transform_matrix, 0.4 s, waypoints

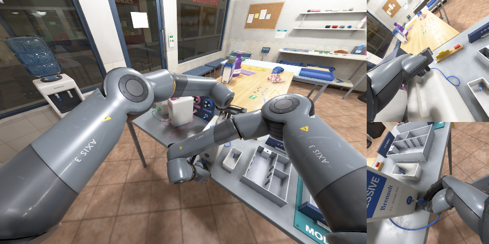R 473 -72 933, 83 -8 -55, -42 -74 -53, 7, tips 20 36 124, 25 61 124, 6 57 125, -13 40 67. L 649 -190 1068, 0 0 -100, -88 47 0, 0, tips 58 -90 67, 27 -87 124, 6 -88 124, -16 -89 121. Base. Camera 136 3 1479, 77 3 -63, 4 -100 0
right matrix: 0.363 -0.415 0.834 0.473 -0.671 -0.737 -0.076 -0.072 0.647 -0.532 -0.546 0.933; gripper: 0.007; thumb: 0.020 0.036 0.124; index: 0.025 0.061 0.124; middle: 0.006 0.057 0.125; ring: -0.013 0.040 0.067
left matrix: -0.474 -0.881 0.003 0.649 -0.881 0.474 -0.002 -0.190 0.000 -0.004 -1.000 1.068; gripper: 0.000; thumb: 0.058 -0.090 0.067; index: 0.027 -0.087 0.124; middle: 0.006 -0.088 0.124; ring: -0.016 -0.089 0.121
base: 0.000 0.000 0.000

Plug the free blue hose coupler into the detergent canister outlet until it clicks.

right matrix: 0.363 -0.417 0.833 0.475 -0.670 -0.739 -0.077 -0.072 0.648 -0.530 -0.547 0.933; gripper: 0.000; thumb: 0.021 0.042 0.123; index: 0.025 0.056 0.123
left matrix: -0.474 -0.881 0.003 0.649 -0.881 0.474 -0.002 -0.189 0.000 -0.004 -1.000 1.068; ring: -0.016 -0.088 0.121
